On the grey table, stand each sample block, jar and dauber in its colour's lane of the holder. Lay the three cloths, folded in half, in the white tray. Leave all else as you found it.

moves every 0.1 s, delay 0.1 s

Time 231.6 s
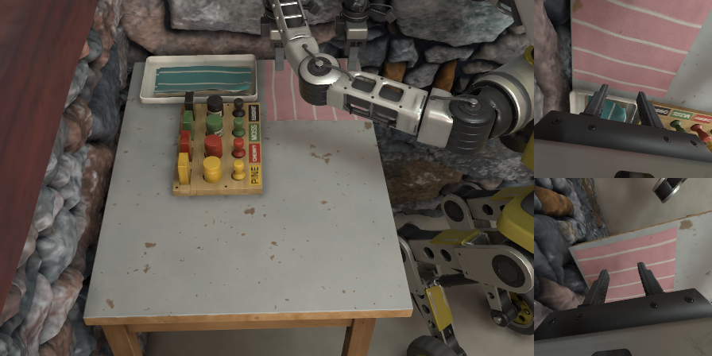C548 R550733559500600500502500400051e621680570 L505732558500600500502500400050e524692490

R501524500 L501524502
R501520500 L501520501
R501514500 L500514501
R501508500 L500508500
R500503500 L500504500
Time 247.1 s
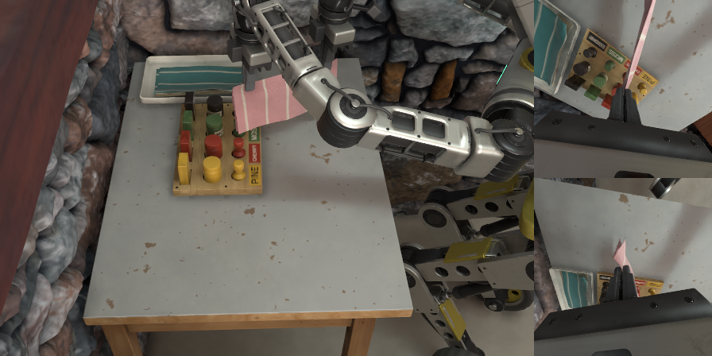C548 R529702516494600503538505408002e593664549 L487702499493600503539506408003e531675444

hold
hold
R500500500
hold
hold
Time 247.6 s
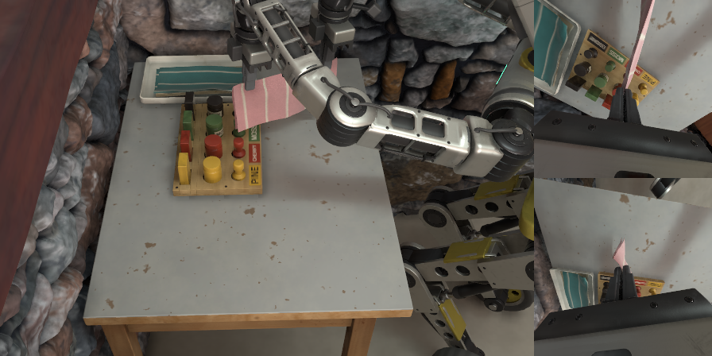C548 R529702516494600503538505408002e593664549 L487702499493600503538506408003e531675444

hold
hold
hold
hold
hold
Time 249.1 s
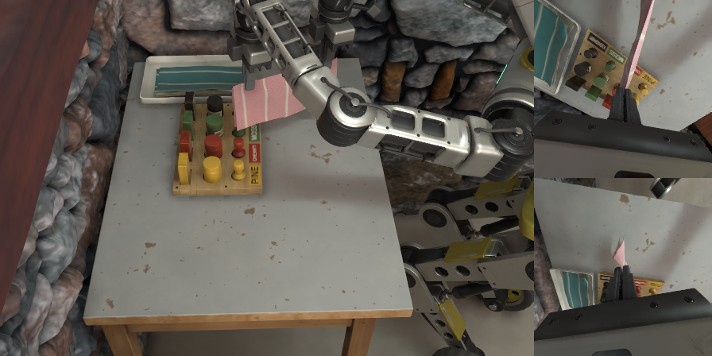C548 R529702516494600503538505408002e593664549 L487702499493600503539506408003e531675444

hold
hold
hold
hold
hold
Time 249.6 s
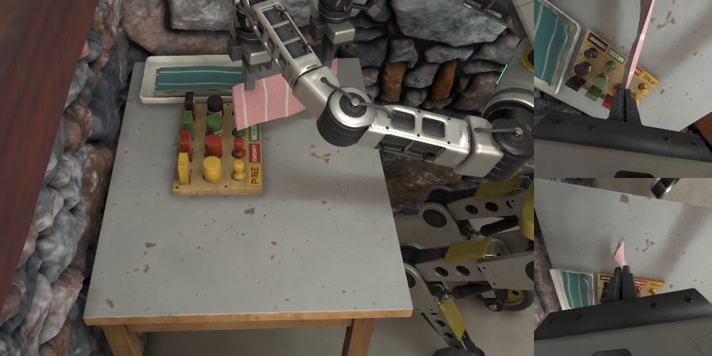C548 R529702516494600503538505408002e593664549 L487702499493600503539506408003e531675444

hold
R499500502501500500500 L499500502501500501500
R498500503502501501500 L497500505502501501500
R496500506503502502500 L495500509503502502500
R494500510505502503500 L493500514504502503500
R492500513507503504500 L489501519506503505500
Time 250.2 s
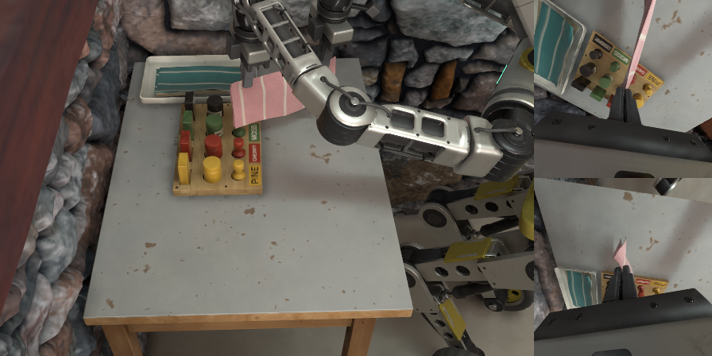C548 R527702519491599508536511407002e594664548 L485702503490599508536511407003e531675446

R490501516508504505500 L487501523508504506500
R489501517509505505500 L487500525509504506500
R489500517509505505500 L487500526509504507500
R489500516509504506500 L486500525509504507500
R489500517509504506500 L487500525509504506500
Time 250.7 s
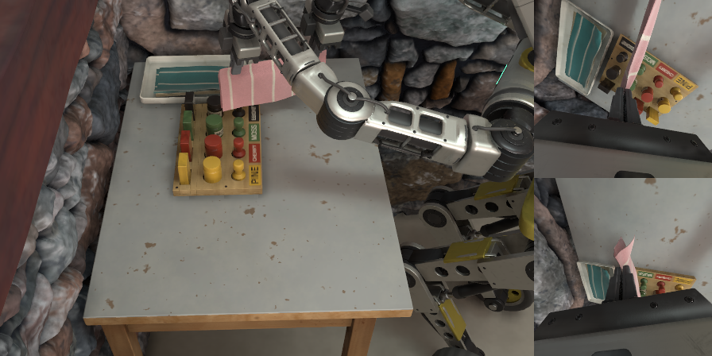C548 R521702528483595525526529408002e594663547 L478703517480595525527529408003e531677451

R489500517510504505500 L487500525509504506500
R489501516510504505500 L487500525509504507500
R489501516509505505500 L487501524509504507500
R489500517509505505500 L487501525509504507500
R488501517509504505500 L487500525509504506500
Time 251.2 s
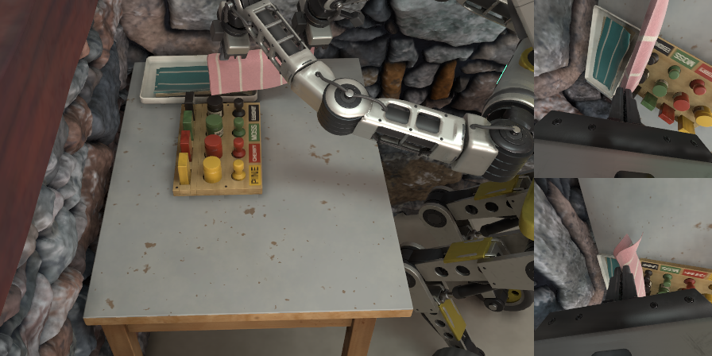C548 R515703537477587543515547413002e593664543 L471703530472586542515547413003e532680457

R489501516509504505500 L487500524508504506500
R491500514507504505500 L489500521507503506500
R492500510506503504500 L492500516506502505500
R495500507504502502500 L494500511504501503500
R497500504503501501500 L496500506503501502500
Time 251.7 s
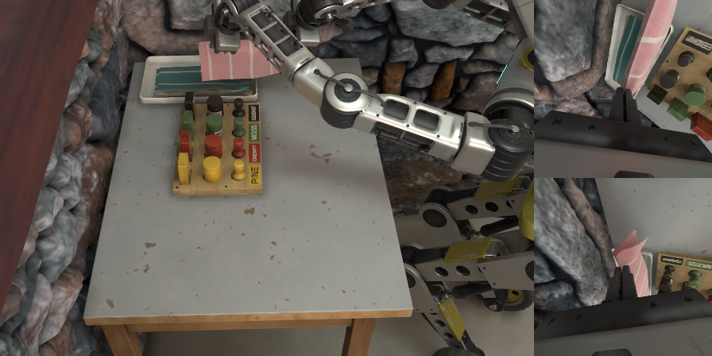C548 R510703544474580555506558419002e591667540 L466703541468578553506558419003e533681464

L498499503
hold
hold
L500500500
hold
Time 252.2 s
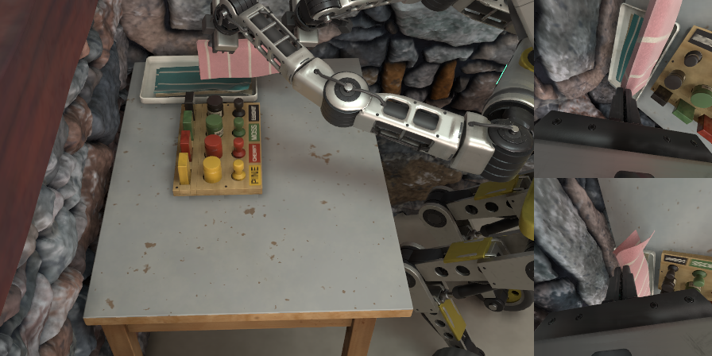C548 R510703544474579556505559419002e591667540 L465703541467577555505559419003e533682464

B505500499
B517500497
B532500495
B545500493
B553499491
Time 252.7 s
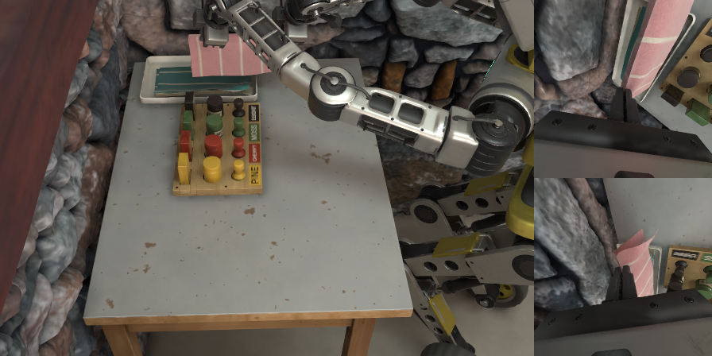C548 R501703552475579556504559419002e581667547 L456703550468577555504559419003e522682472

B555499491
B551500492
B541500493
B527500495
B511500498
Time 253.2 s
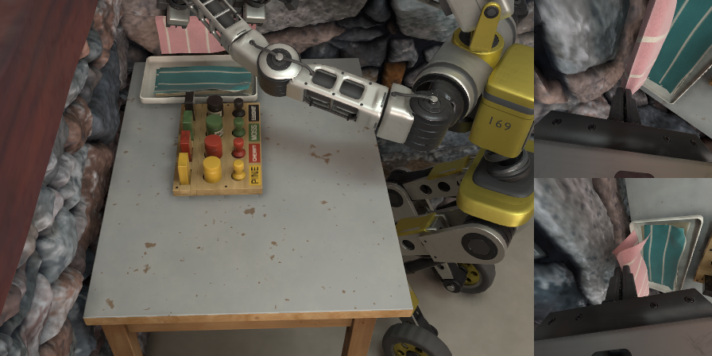C548 R481703570477579557502559419002e562667562 L436703569470577556502559419003e501682489

hold
hold
hold
hold
hold
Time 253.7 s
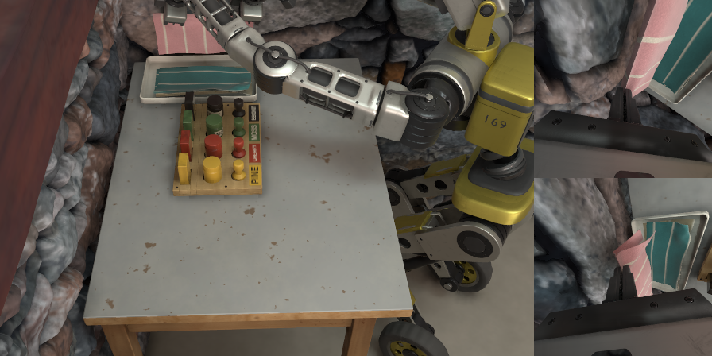C548 R482703570476579557502559419002e562667562 L437703569470577556501559419003e501682489

hold
L500500500
hold
hold
hold
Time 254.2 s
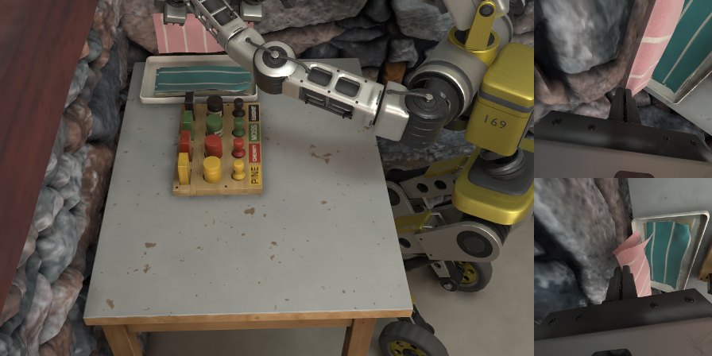C548 R481703570476579557502559419002e562667562 L437703569470577556502559419003e501682489

hold
hold
hold
hold
hold
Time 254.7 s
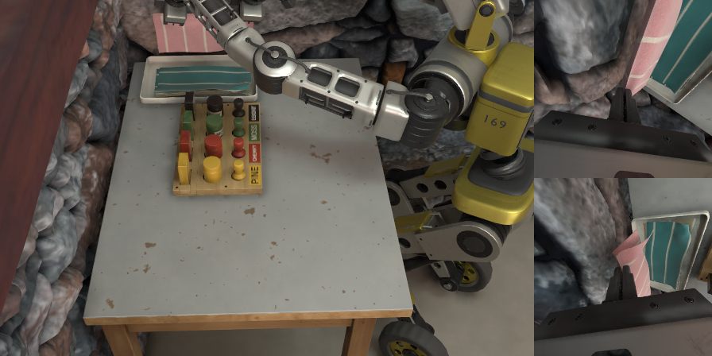C548 R481703570476579557502559419002e562667562 L437703569470577556502559419003e501682489

hold
hold
hold
hold
hold
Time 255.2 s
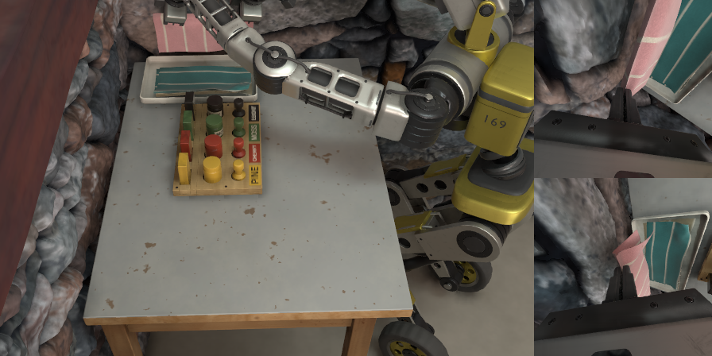C548 R481703570476579557502559419002e562667562 L437703569470577556502559419003e501682489

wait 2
R500501501 L499501501
R499502502501500500500 L499502502501500500500
R499505503502500500500 L499505503502500501500
R498507504503499501500 L498507504503499501500
R497509507504499501500 L497509507504499501500
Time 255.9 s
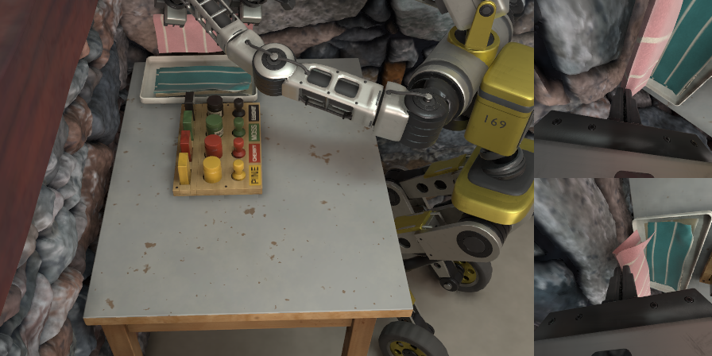C548 R481705571476577559502561421002e562668563 L436705570469575558501561421003e501683488

R497510509504500501500 L496511508504500500500
R497512508504500501500 L496512508504500500500
R497512508505499501500 L497512509505499501500
R497511509505499501500 L497512509505499501500
R497511509505499501500 L496511508505499501500
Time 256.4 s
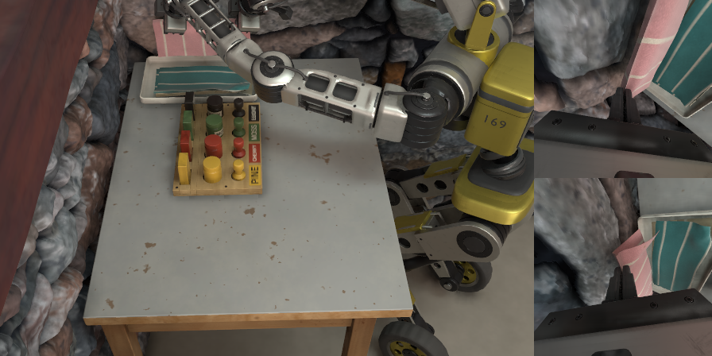C548 R479711576474571565502568426002e561670565 L434711575468570564502568426003e500689489

R497511509505500501500 L496511509505499501500
R497512508504500501500 L497512509505500501500
R497512507504499501500 L497513508504500501500
R498512506503499500500 L497512506503499501500
R499513502501500500500 L498513502501499500500
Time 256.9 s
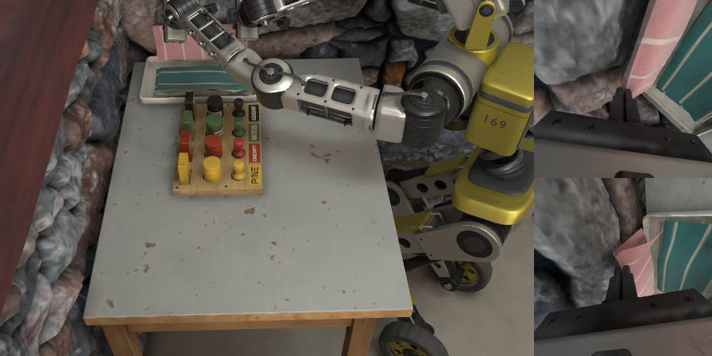C548 R477718580472566570502573432002e560674566 L433718580466564569501573432003e501694491

R499513497498500500500 L499513496498500500500
R500513492496500500500 L499513492496500500500
R501511489495500500500 L499511489495500500500
R501510487494500500500 L500510487494501499500
R501509486494500500500 L500510486493501499500
